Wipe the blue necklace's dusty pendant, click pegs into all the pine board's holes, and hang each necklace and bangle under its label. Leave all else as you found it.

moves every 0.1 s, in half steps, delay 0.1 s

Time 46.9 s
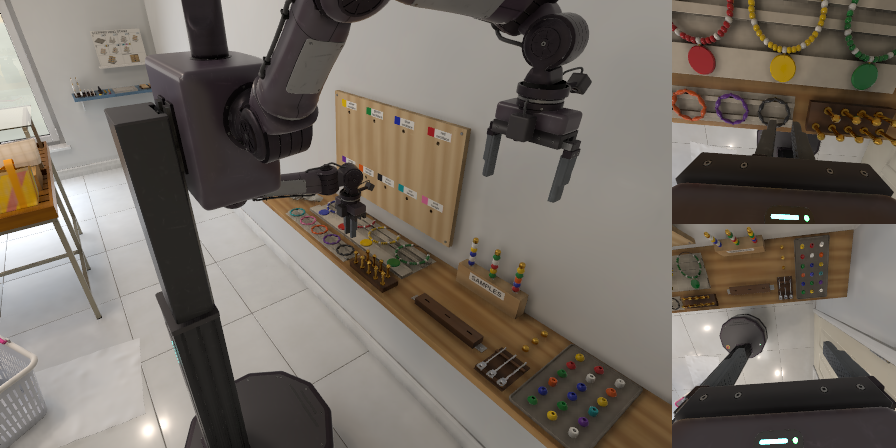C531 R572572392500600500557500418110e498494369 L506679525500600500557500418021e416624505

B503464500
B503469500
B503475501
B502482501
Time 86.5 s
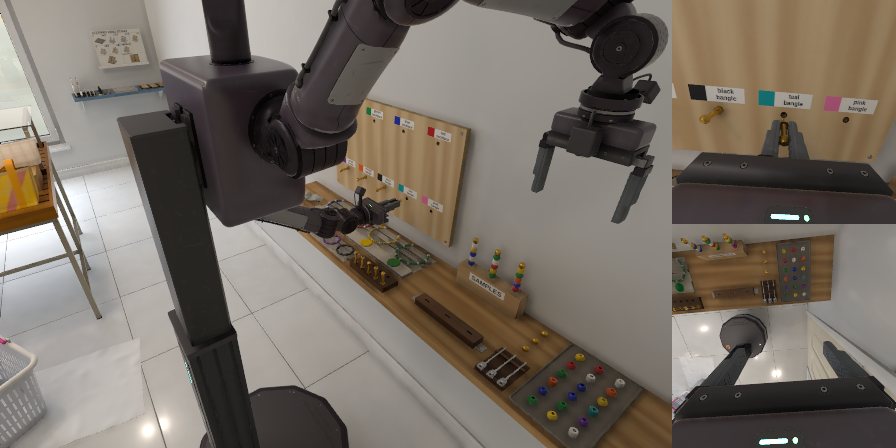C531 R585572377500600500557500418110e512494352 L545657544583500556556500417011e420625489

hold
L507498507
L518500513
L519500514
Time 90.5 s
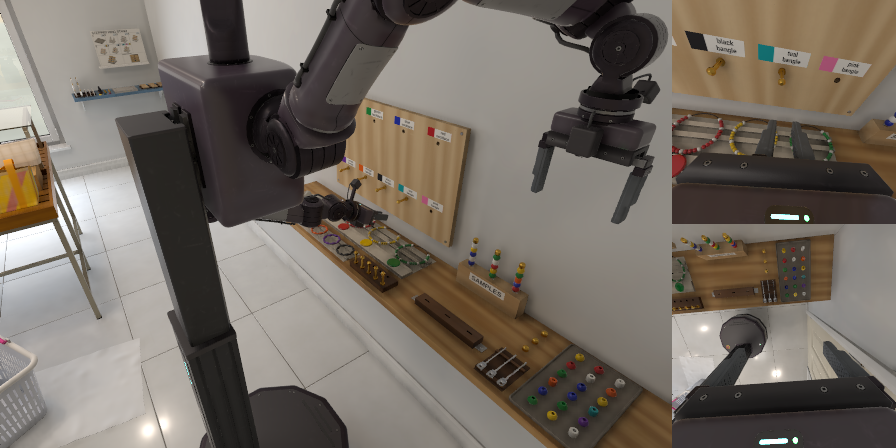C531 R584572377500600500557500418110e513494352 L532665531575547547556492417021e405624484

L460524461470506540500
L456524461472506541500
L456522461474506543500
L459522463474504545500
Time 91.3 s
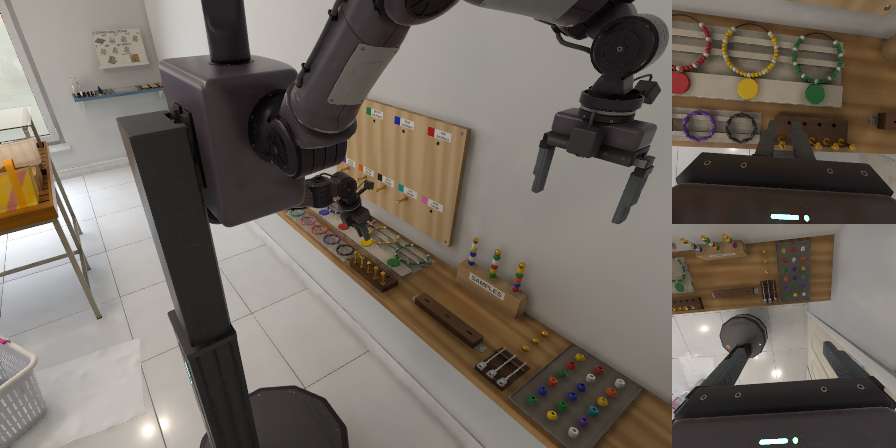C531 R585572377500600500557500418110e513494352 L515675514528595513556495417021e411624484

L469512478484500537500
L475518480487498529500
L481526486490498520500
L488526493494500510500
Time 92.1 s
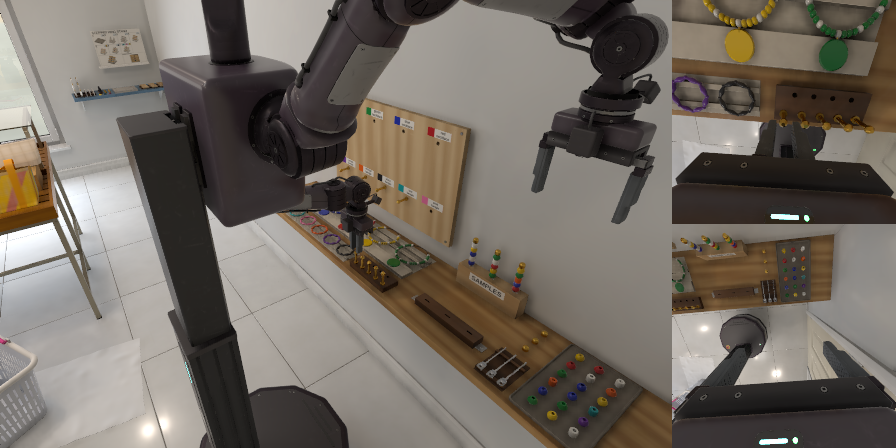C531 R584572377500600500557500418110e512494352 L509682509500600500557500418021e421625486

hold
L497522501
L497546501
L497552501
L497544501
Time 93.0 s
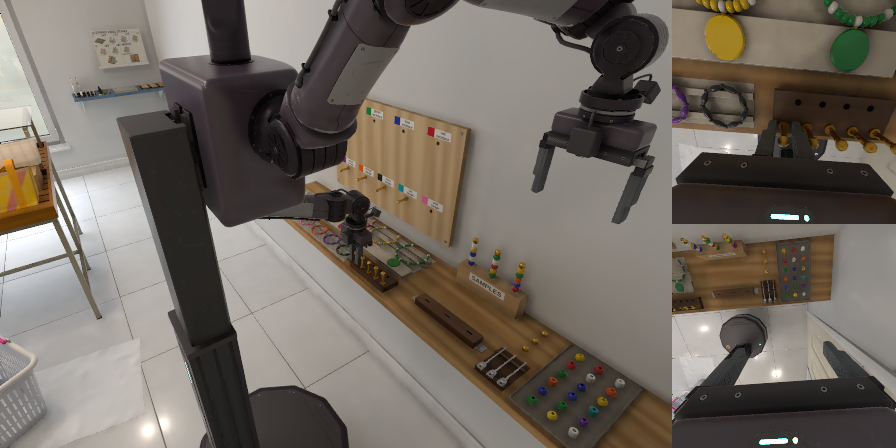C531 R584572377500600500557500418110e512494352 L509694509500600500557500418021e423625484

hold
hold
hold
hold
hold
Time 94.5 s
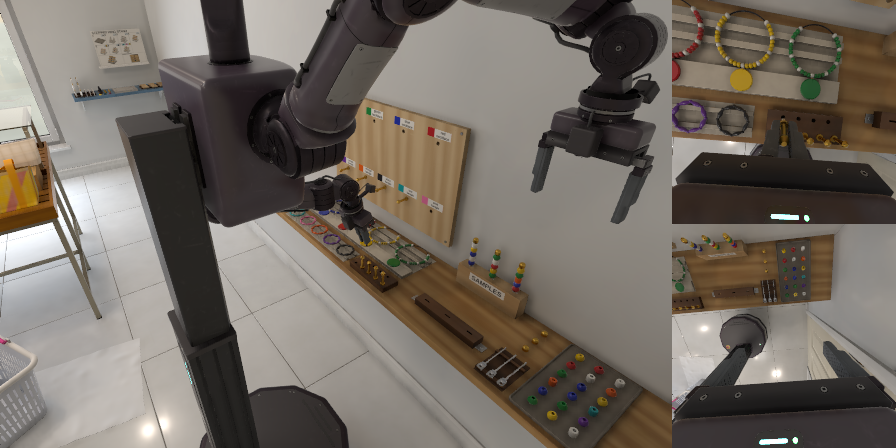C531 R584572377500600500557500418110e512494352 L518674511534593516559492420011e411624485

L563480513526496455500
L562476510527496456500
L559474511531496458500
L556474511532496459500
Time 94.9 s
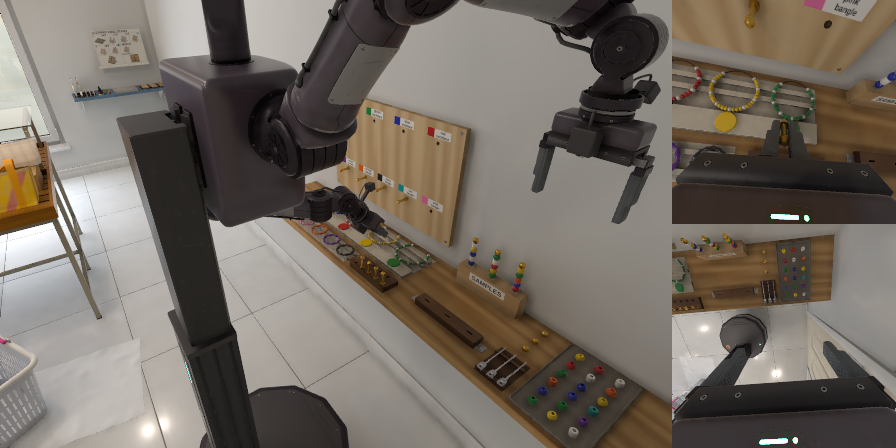C531 R585572377500600500557500418110e512494352 L533670514562571534558488420011e410624488

L553474509533496462500
L551472508535496463500
L546472505535498465500
L542472505534500467500
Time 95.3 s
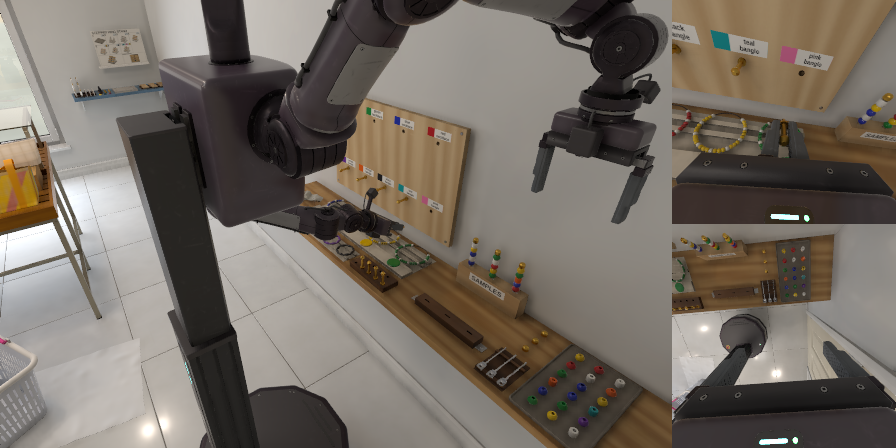C531 R584572377500600500557500418110e512494352 L545664516577539550558491419011e417625488

L536474506532500471500
L535478508529500476500
L536482510520500482500
L534488517510500487500
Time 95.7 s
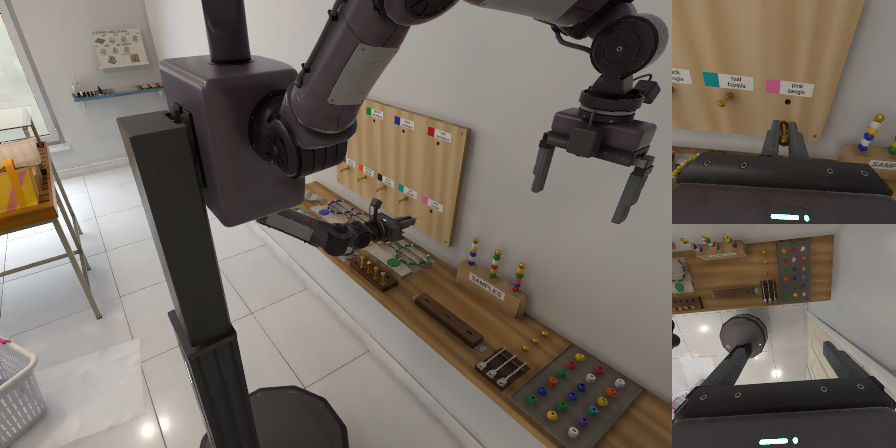C531 R584572377500600500557500418110e512494352 L555659517582508556557499418011e429624487

L526494516504500493500
L516498512
L506498509
hold
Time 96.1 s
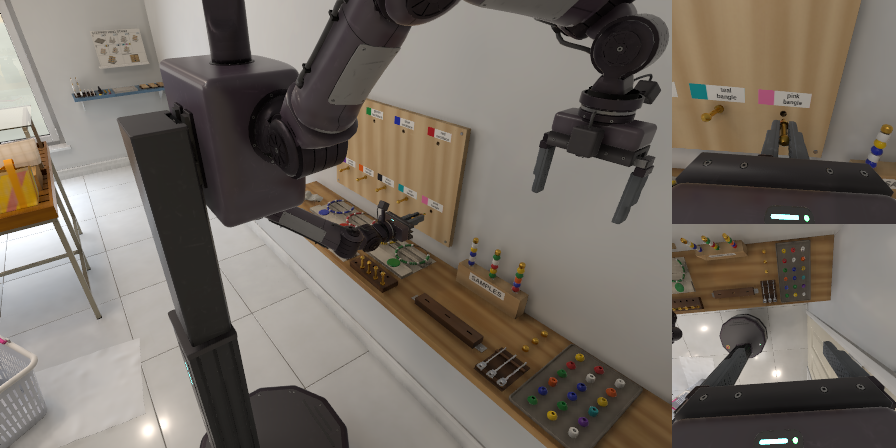C531 R585572377500600500557500418110e512494352 L561658520583500556556500417011e437623486

hold
L496498500
L497498501
L506498506
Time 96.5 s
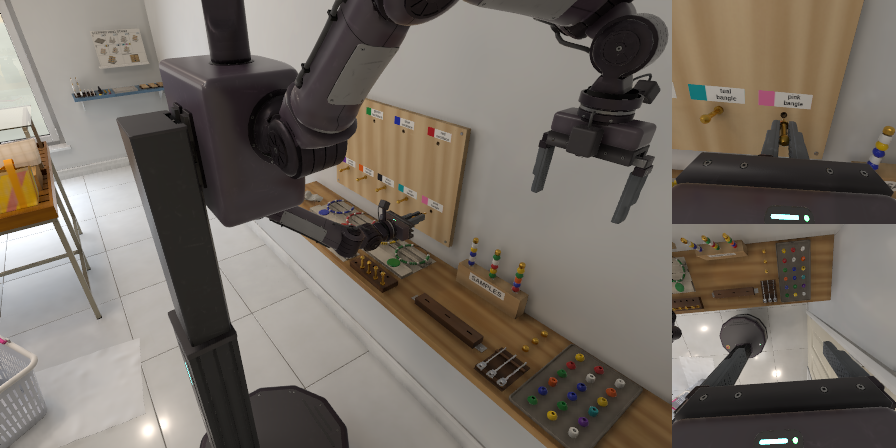C531 R584572377500600500557500418110e512494352 L562657520583500557557500417011e437623487

L516498512
L516498512
L514498508
L509498508
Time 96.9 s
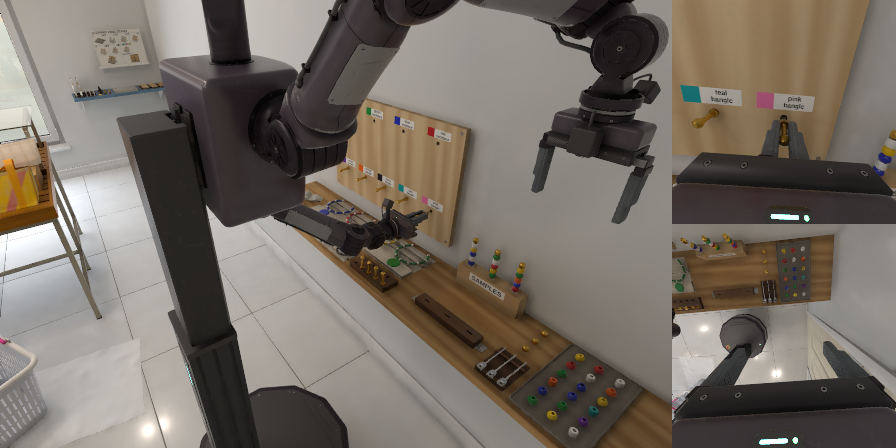C531 R585572377500600500557500418110e512494352 L565657522582500557557500418011e440622487

L506496509
L503498507
L502498504
L501498503
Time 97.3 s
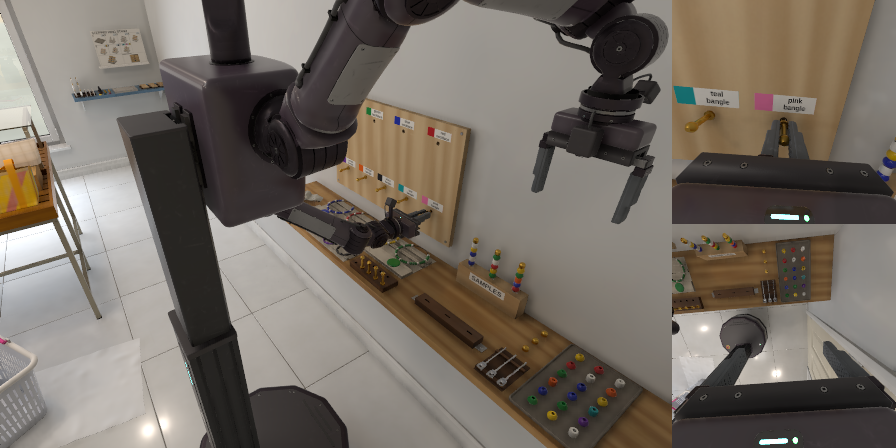C531 R584572377500600500557500418110e512494352 L567657524582500557557500418011e443621487

hold
hold
Le510496506
Le513494517
Le515494521
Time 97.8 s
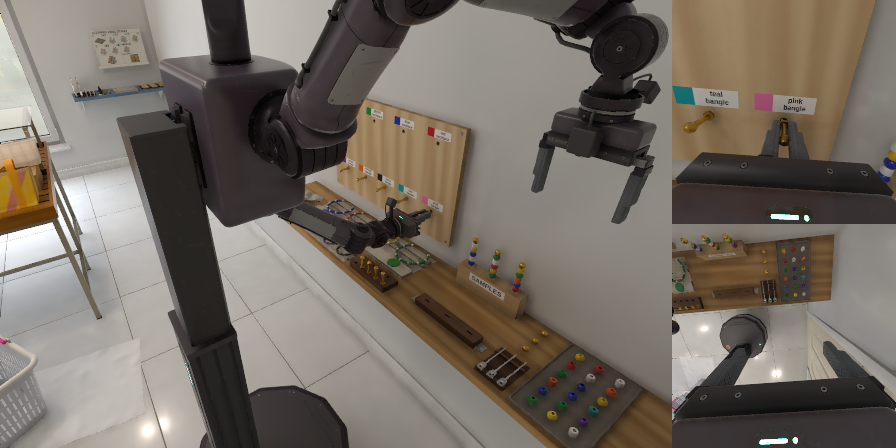C531 R584572377500600500557500418110e512493352 L567657524582500557557500418011e444621488

Le515494521
L499498502e516494519
L506498506e520492513
L513498510
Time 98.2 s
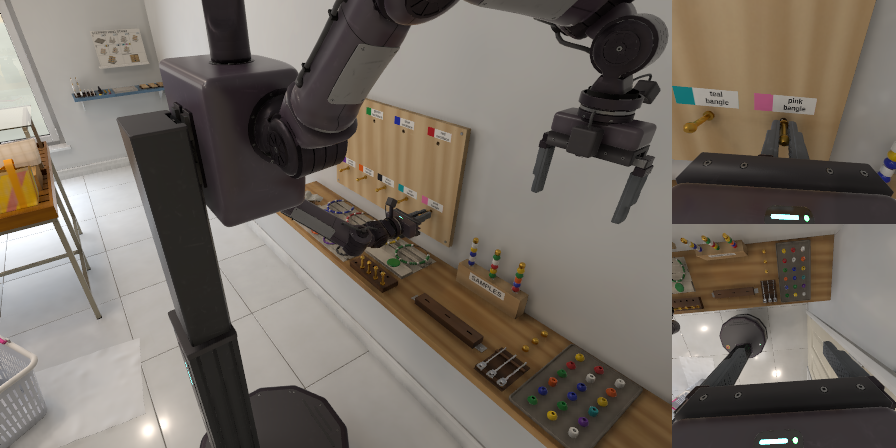C531 R584572377500600500557500418110e512494352 L567657524582500557557500418011e446619493

L519498514
L523498519
L523496519
L522496518
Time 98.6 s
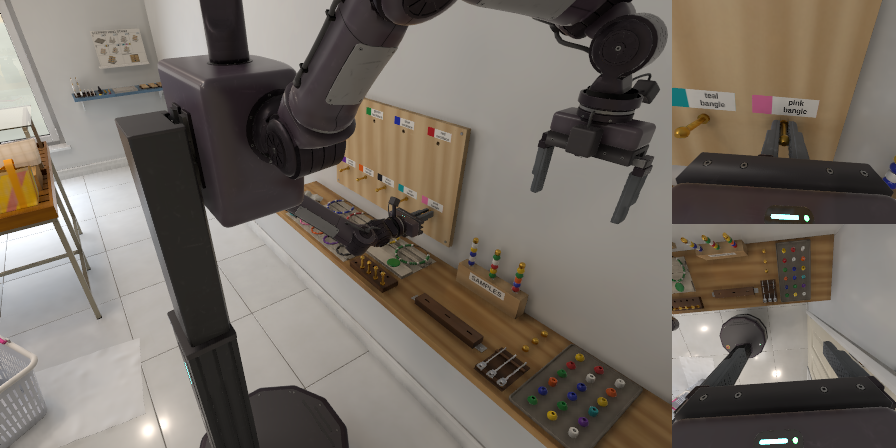C531 R584571377500600500557500418110e512494352 L570658526582500557557500418012e450618493

L522496518
L520496517
L507496507
L496496500
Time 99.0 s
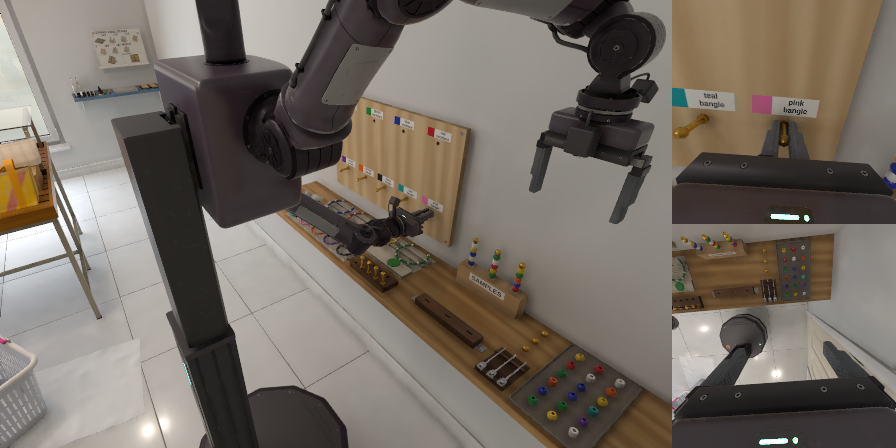C531 R583571377500600500557500418110e513494352 L570658526583500556556500417012e451617493

L494496499
L494496499
hold
hold
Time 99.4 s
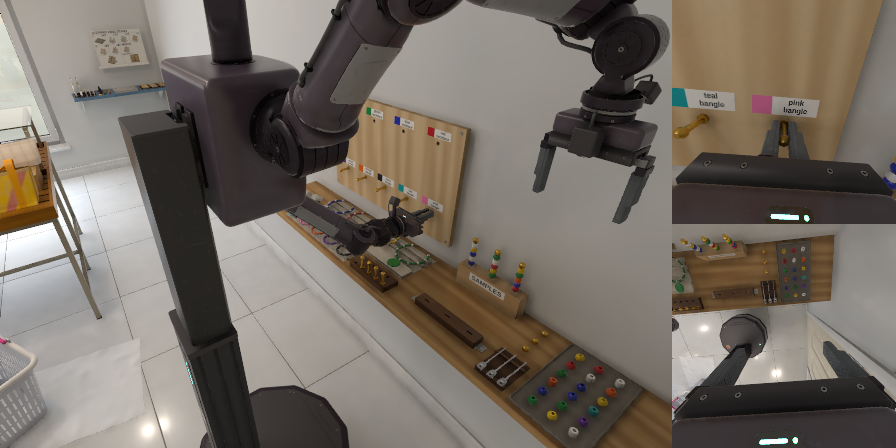C531 R585572378500600500557500418110e513494352 L570658526583500556556500417011e448618493

L497496498500500500513
hold
hold
hold
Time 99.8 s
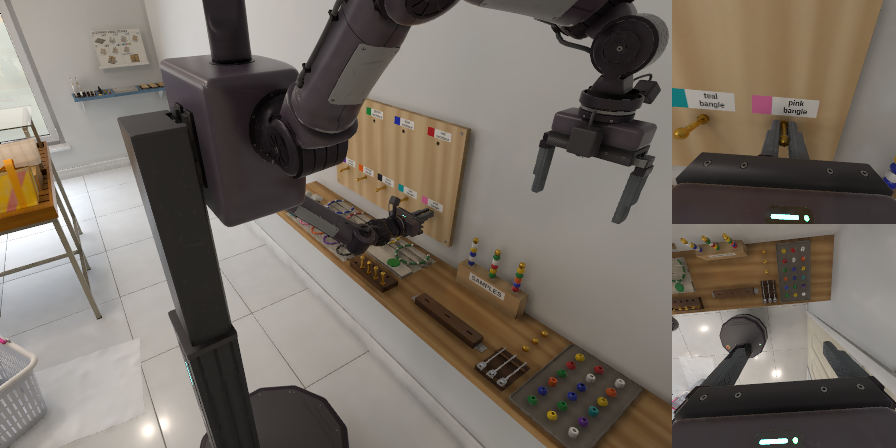C531 R585572377500600500557500418110e512494352 L570657526582501557557500418011e448618493

hold
hold
L491500499
L472498485
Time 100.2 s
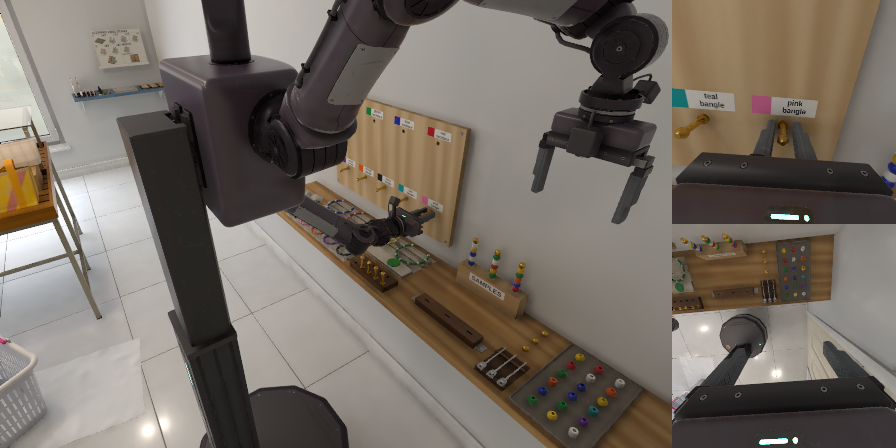C531 R584572377500600500557500418110e512494352 L570657525583500556556500417024e448618493

L449500468497498501497
L426508456486496510500
L414516456476494520500e416520507
L427522466466494528500e429512508
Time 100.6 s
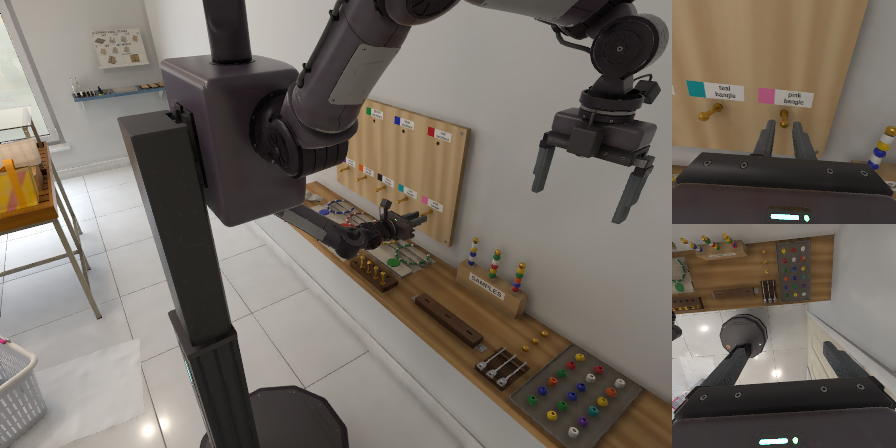C531 R585572377500600500557500418110e512494352 L560658519581506558558498418024e437622493

L444528480462494535500e448506503
L452530487462496538500e461504502
L453528485465500537500e467502503
L451524484467502538500
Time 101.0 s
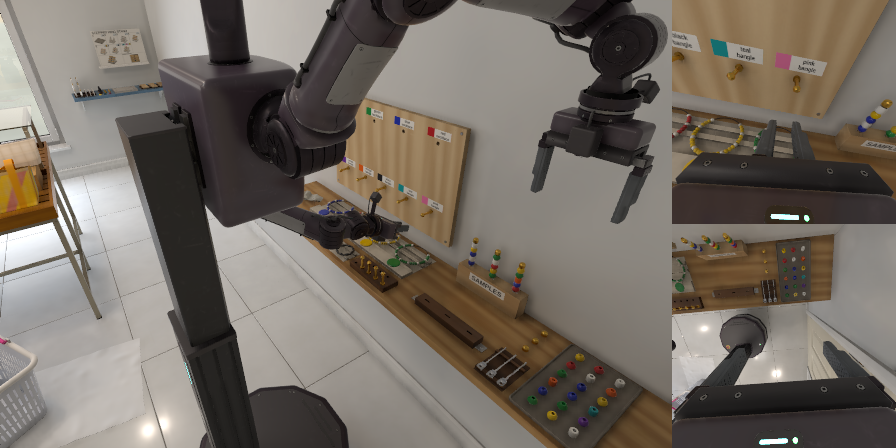C531 R584572377500600500557500418110e512494352 L546664513573542554562492422021e423624495

L448524482469504539500
L444524480470504540500
L443522481472506541500
L445522482471506543500
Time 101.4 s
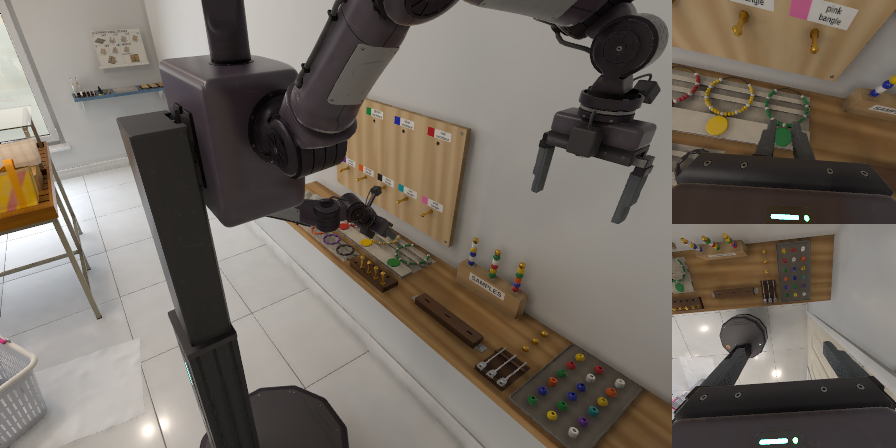C531 R584572377500600500557500418110e512494352 L535670509556573539563492423021e417624494

L447518484473506544500
L448516482473508544500
L451514484475508541500
L455512486478508540500
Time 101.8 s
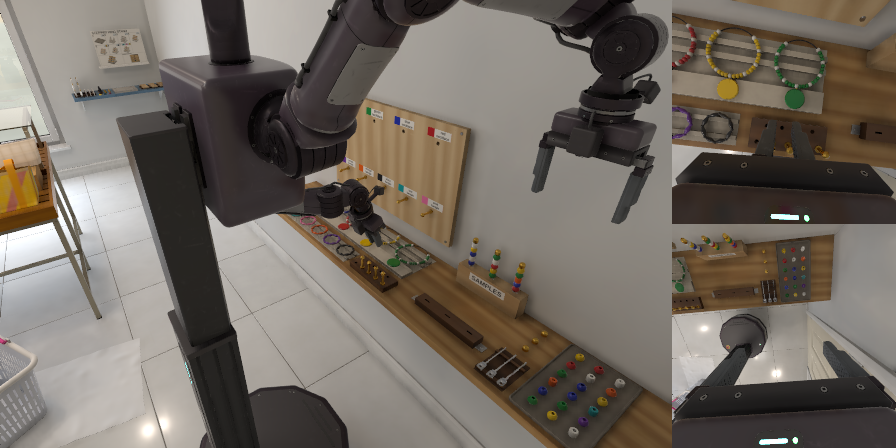C531 R585572377500600500557500418110e512494352 L523674505530594518560496420021e418625491

L458512488481508538500
L469518490486504527500
L476526492489500517500
L486526496492500509500
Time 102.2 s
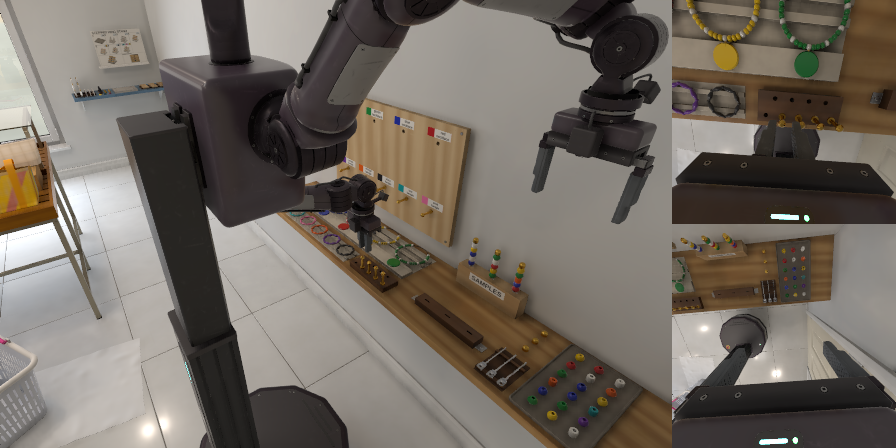C531 R585572377500600500557500418110e512494352 L515678502505600503557500418021e424625489

L494520499
L496510500
L497502501500500500500
hold
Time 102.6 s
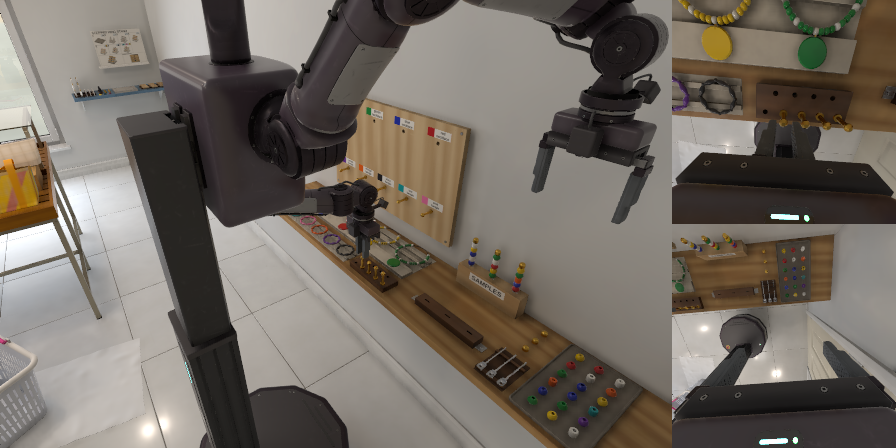C531 R584572377500600500557500418110e512494352 L513682502501600500557500418021e425625486

hold
L497522501
L497546501
L497552501
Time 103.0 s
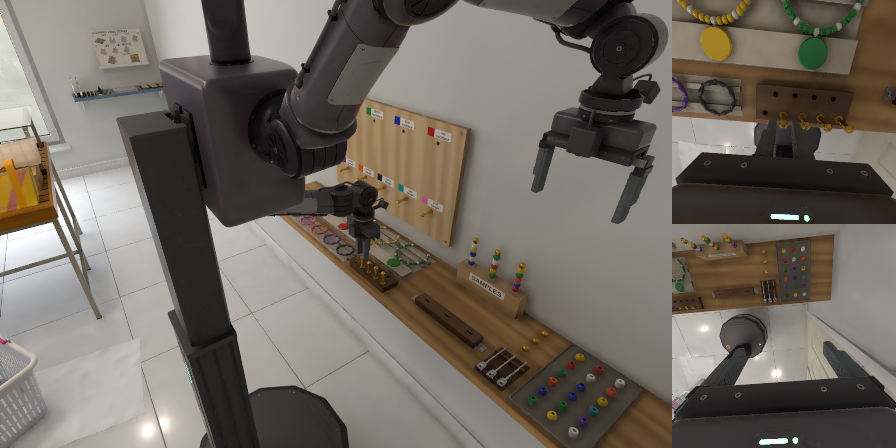C531 R584572377500600500557500418110e512494352 L513684502500600500557500418021e425625486

L499546502
L497526501
L497506501
hold
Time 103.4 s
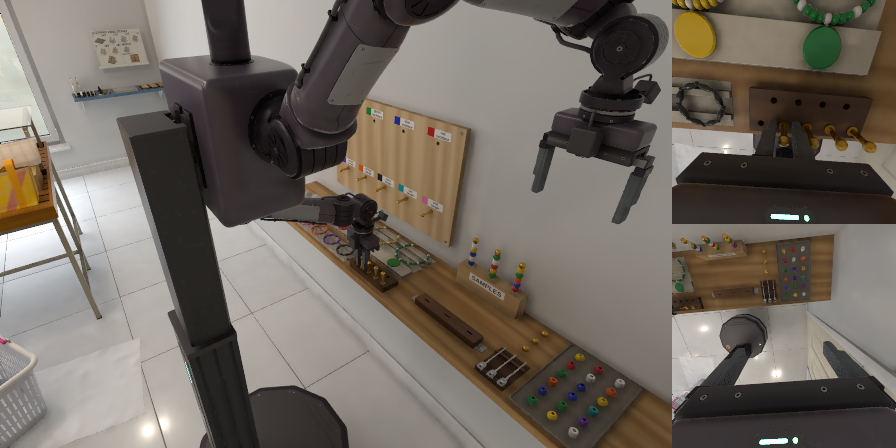C531 R585572377500600500557500418110e512494352 L513694502500600500557500418021e427624483

L497500501500500500479
hold
hold
hold
hold
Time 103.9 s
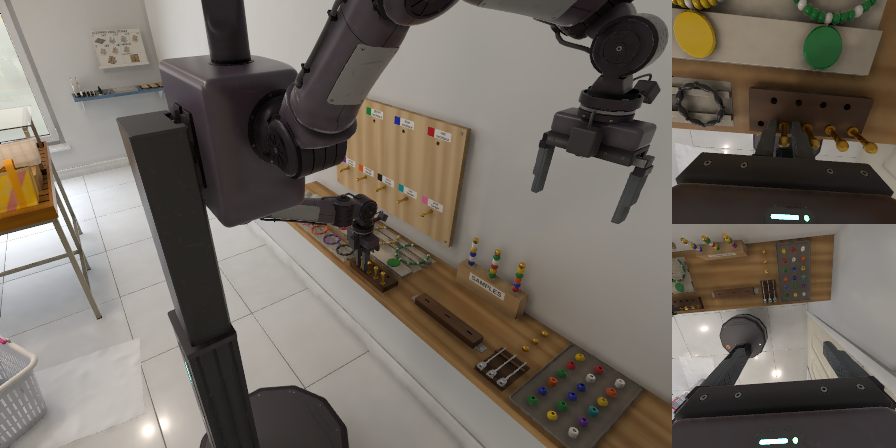C531 R584572377500600500557500418110e512494352 L513694502500600500557500418021e427624483

hold
hold
hold
L497472501501500498500
L498442503503500495500
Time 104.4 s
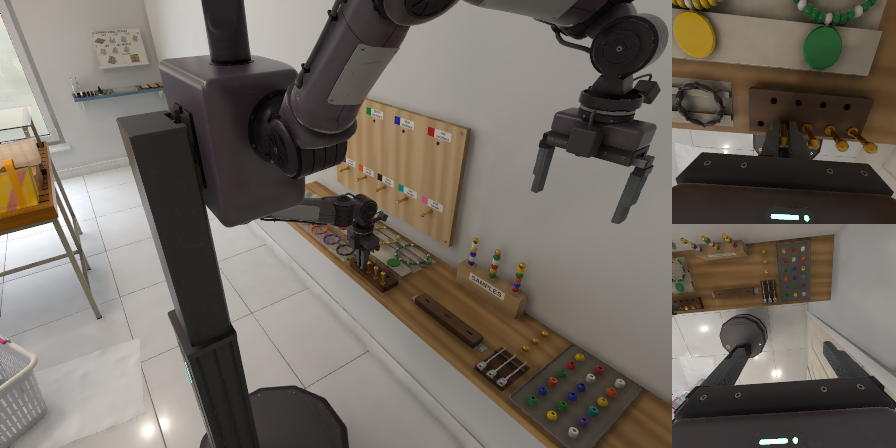C531 R584572377500600500557500418110e512494352 L513694502500600500557500418011e427624483

L501420517510496480500
L501408536515492465500
L495408561518492459500
L490418585521492459500
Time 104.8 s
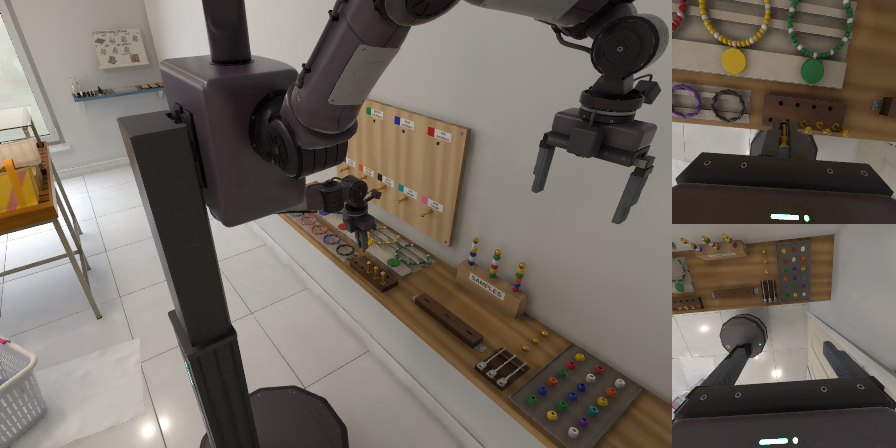C531 R585572377500600500557500418110e512494352 L514675508519598509559496420011e418625486

L486428599523492463500
L482432604524490468500
L481432606525492471500
L480432605527492475500
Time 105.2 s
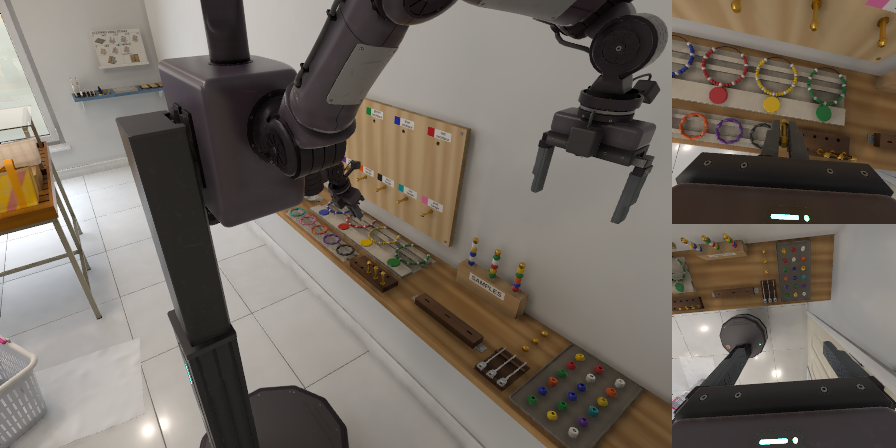C531 R584572377500600500557500418110e512494352 L511659529543586527563493422011e406624481

L476432603528492477500
L474432604529496480500
L474432604529498483500
L475430602529498483500
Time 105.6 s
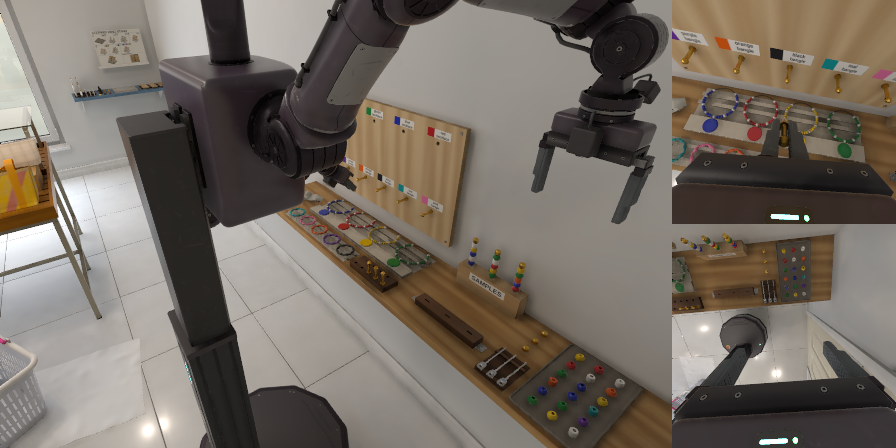C531 R584572377500600500557500418110e512494352 L506644552554571546565499424011e405623475

L473428601529500483500
L472428598529502483500
L472428598527506479500
L473428596526508476500e510504549
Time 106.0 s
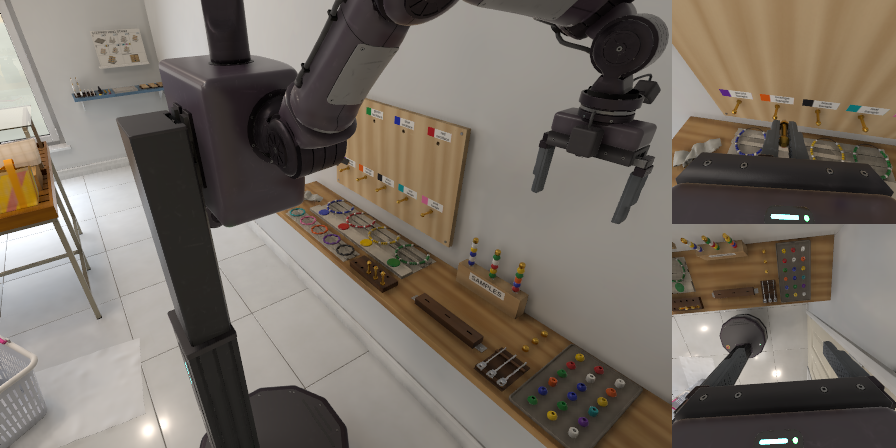C531 R585572377500600500557500418110e513494352 L501628575563551559565507424011e408624477

L474428592524508473500e501502559
L473428589521508470500
L474432580517510468500
L477438571516510467500
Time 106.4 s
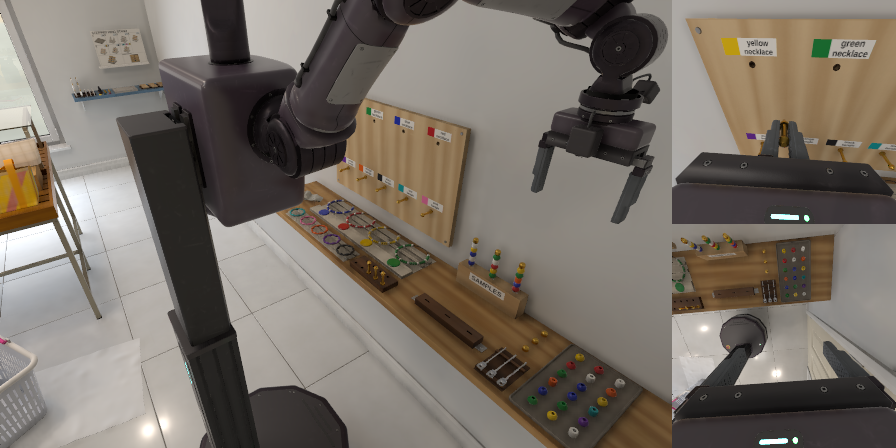C531 R584572377500600500557500418110e512494352 L496613595575526561562507421011e409624489

L483446562512510470500
L490454555508508472500
L502468546505504480500
L513480536505500489500
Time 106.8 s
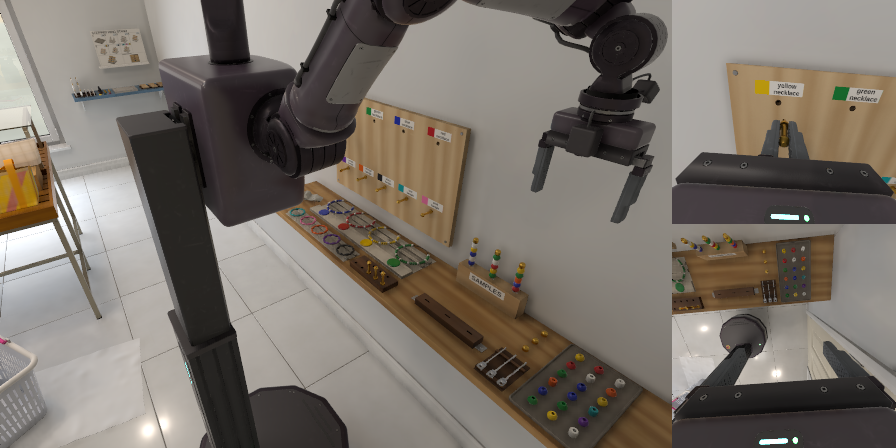C531 R584572377500600500557500418110e512494352 L493602609582504557557500418011e411623501

L516488524
L514496516
hold
L500498500
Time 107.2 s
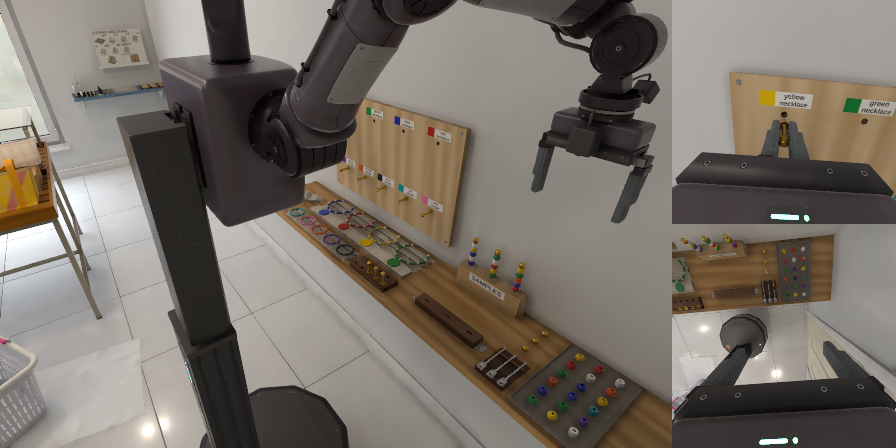C531 R584572377500600500557500418110e512494352 L497600614582500557557500418011e414621507

hold
hold
hold
hold
L507500507
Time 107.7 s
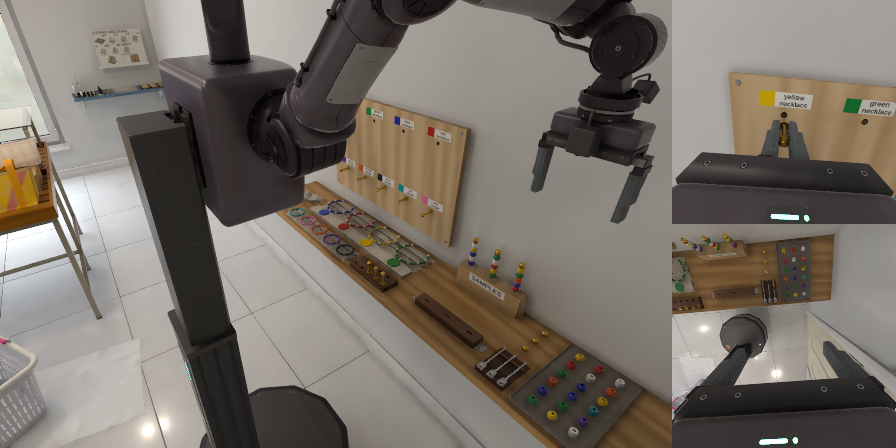C531 R584572377500600500557500418110e512494352 L497600614582500557557500418011e414621507

L518500513
L518498513
L513498510
L507498507
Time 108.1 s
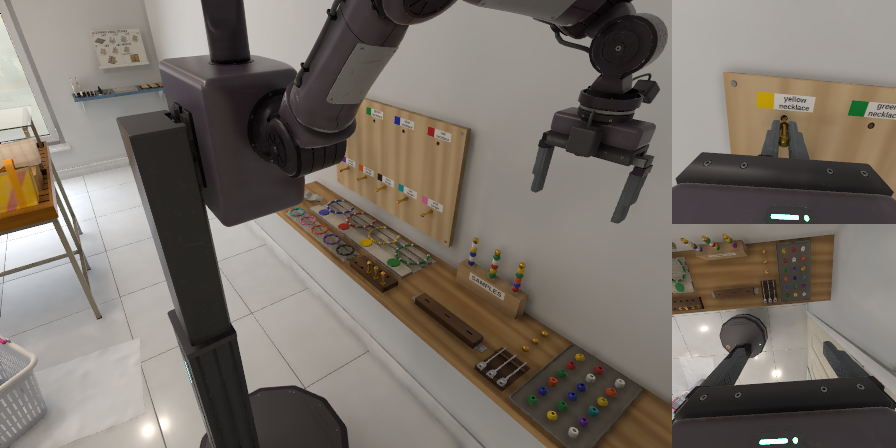C531 R584572377500600500557500418110e512494352 L501600617582500557557500418011e417621509

L507498504
L505498503
L503498502
L502498501
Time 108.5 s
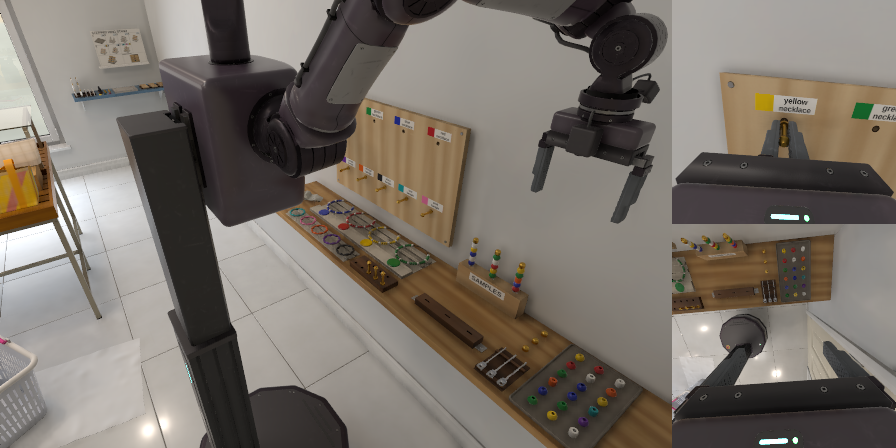C531 R584572377500600500557500418110e512494352 L503600618582500557557500418011e418620511

hold
hold
L504500505
L513500510
L521498515
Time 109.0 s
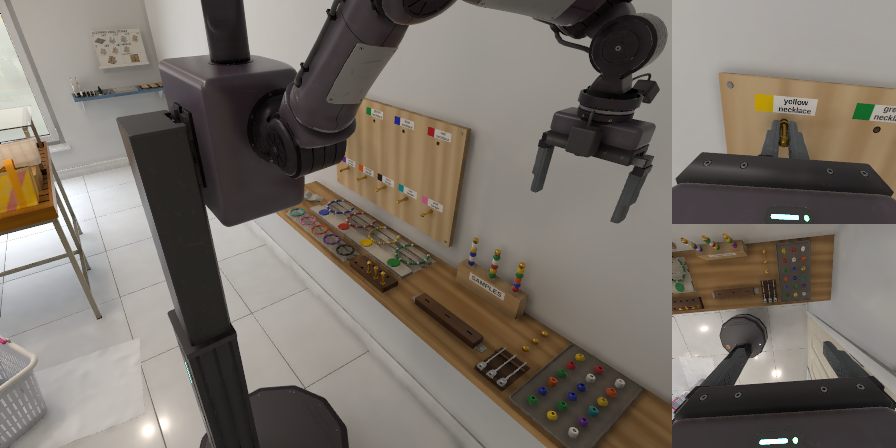C531 R584572377500600500557500418110e512494352 L503600618582500557557500418011e418620512

L524498517
L523500516
L520498517501500498500
L520498517
